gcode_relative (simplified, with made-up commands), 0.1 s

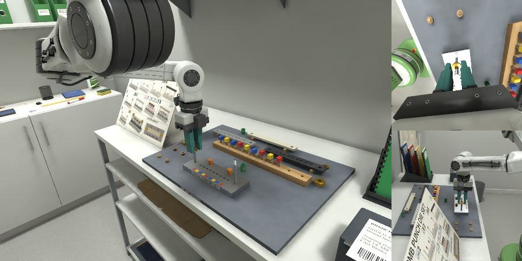R 598 203 89, 0 1 -100, 100 0 0, 21. Base. Camera 169 -333 443, 58 71 -40, 75 -66 -7

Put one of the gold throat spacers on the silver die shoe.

G91 G1 X0.0 Y0.1 Z-7.9 A0.0 B0.0 C0.0 S0.5
